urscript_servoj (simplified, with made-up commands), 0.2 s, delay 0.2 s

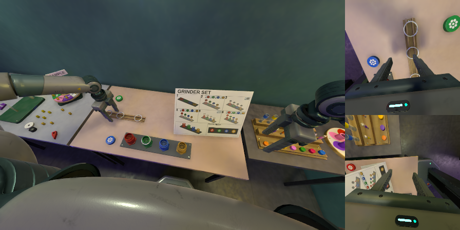R joints 93 75 -94 141 -91 88 -12, 383 -351 1052, 0 0 -100, -98 21 0, 74. L joints 92 71 -121 107 -98 62 -53, 491 478 884, 0 0 -100, 100 -1 0, 74. Torso joints 803. Base. Head 10 55. Camera 125 13 1517, 56 10 -82, 17 -98 0
right: servoj([1.6168, 1.3091, -1.6464, 2.4581, -1.5879, 1.5409, -0.2093])
right: rq_move(107)
left: servoj([1.6086, 1.2358, -2.1182, 1.8677, -1.7170, 1.0791, -0.9192])
left: rq_move(108)
set_torso([0.803])
set_base([0.000, 0.000, 0.0000])
set_head([0.1745, 0.9591])

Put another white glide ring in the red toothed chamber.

right: servoj([1.6195, 1.3093, -1.6445, 2.4588, -1.5838, 1.5437, -0.2089])
left: servoj([1.5463, 1.1954, -2.1230, 1.5437, -1.5701, 0.9931, -1.2314])
set_torso([0.801])
set_base([0.000, 0.000, -0.0002])
